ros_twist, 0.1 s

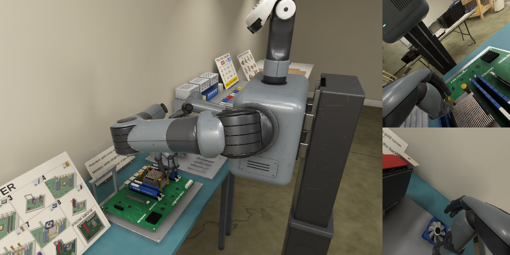R 584 -442 54, 0 1 -100, 100 -5 0, 76, tips 17 0 123, 28 93 125, 6 93 125, -13 41 67. L 428 -43 82, 0 1 -100, 100 -9 0, 14, tips 16 -31 123, 25 -61 125, 6 -63 125, -14 -42 56. Base. Camera -32 741 702, 37 -83 -43, -91 -41 0

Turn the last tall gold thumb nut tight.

right_twist: {linear: {x: 0.000, y: 0.000, z: 0.000}, angular: {x: 0.00, y: 0.00, z: 0.00}}
right_gripper: {position: 0.076}
right_thumb: {thumb_x: 0.000, thumb_y: 0.000, thumb_z: 0.000}
right_index: {index_x: 0.000, index_y: 0.000, index_z: 0.000}
right_middle: {middle_x: 0.000, middle_y: 0.000, middle_z: 0.000}
right_ring: {ring_x: 0.000, ring_y: 0.000, ring_z: 0.000}
left_twist: {linear: {x: 0.003, y: 0.000, z: -0.003}, angular: {x: -0.05, y: -0.03, z: 2.03}}
left_gripper: {position: 0.017}
left_thumb: {thumb_x: 0.000, thumb_y: 0.000, thumb_z: 0.000}
left_index: {index_x: 0.000, index_y: 0.000, index_z: 0.000}
left_middle: {middle_x: 0.000, middle_y: 0.000, middle_z: 0.000}
left_ring: {ring_x: 0.000, ring_y: 0.000, ring_z: 0.020}
cmd_vel: {linear: {x: 0.000, y: 0.000}, angular: {z: 0.00}}
